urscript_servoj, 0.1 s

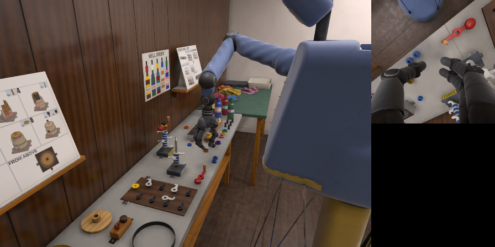R joints 106 32 -119 133 -66 -5 126, 532 -118 140, 1 2 -100, 49 87 2, 32, tips 0 -28 177, 15 26 178, -15 26 178. Torso joints 750. Base. Camera 11 971 736, 48 -80 -36, -86 -51 -1
servoj([1.8515, 0.5651, -2.0746, 2.3283, -1.1443, -0.0794, 2.2071])
rq_move(202)
set_thumb([0.000, -0.028, 0.177])
set_index([0.015, 0.026, 0.178])
set_middle([-0.015, 0.026, 0.178])
set_torso([0.750])
set_base([0.000, 0.000, 0.0000])

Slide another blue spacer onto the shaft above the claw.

servoj([1.8030, 0.6514, -2.1316, 2.3562, -1.1281, -0.1641, 2.2504])
set_base([0.000, 0.000, -0.0004])
